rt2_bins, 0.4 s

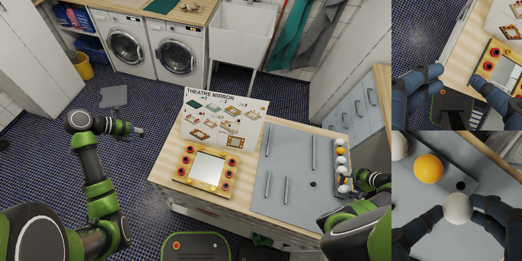R 355 -682 89, 0 0 -100, -93 -36 0, 30, tips 0 -23 145, 12 23 147, -12 23 146. L 510 248 287, 28 -19 -94, 5 -98 21, 32, tips 0 25 146, 12 -24 147, -12 -24 146. Base. Head 0 57. Camera 103 -3 967, 54 0 -84, 0 -100 0

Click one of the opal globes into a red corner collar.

0 131 200 131 128 128 146 225 128 128 128 128 128 128 128 128 128 128 128 128 128 128 128 191 128 128 128 128 128 128 128 128 128 128 128 128 128 128
